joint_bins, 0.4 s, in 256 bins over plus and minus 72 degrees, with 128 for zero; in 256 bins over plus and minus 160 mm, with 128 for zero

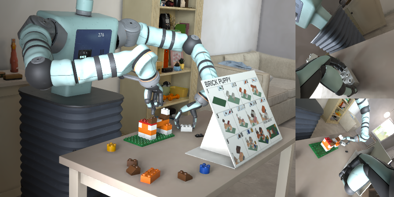R joints 65 47 -45 93 123 -90 -20, 501 -95 163, 1 -1 -100, -11 99 -1, 0, tips 18 37 67, 14 40 105, 5 37 62. L joints 67 68 -84 93 145 -83 -89, 397 270 19, 0 0 -100, 73 69 0, 48, tips 13 -9 104, 17 -69 106, 4 -70 105. Torso joints 216. Base. Camera 1219 -1027 467, -61 76 -22, 77 63 5

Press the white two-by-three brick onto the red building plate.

128 128 128 128 128 128 128 0 128 128 128 128 128 128 128 128 128 128 128 128 128 128 128 128 90 129 114 125 128 136 126 128 131 127 128 128 128 128
